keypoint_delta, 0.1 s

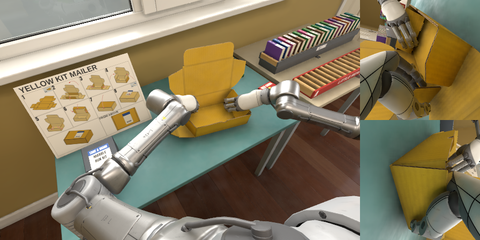R 210 621 637, -26 63 73, -94 0 -34, 37, tips 16 33 133, 25 89 136, 8 83 136, -13 79 129. L -16 594 576, -17 82 54, -95 1 -30, 29, tips 15 -27 134, 25 -71 135, 7 -73 135, -11 -74 131. Base. Camera 649, -5 75 66, 100 7 0

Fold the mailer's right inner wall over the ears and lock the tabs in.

R502512497484491502512491512t502507498i499498500m500494499r500500500 L502527499502487520487487515t501496500i500505500m500504500r500504500 B500500500
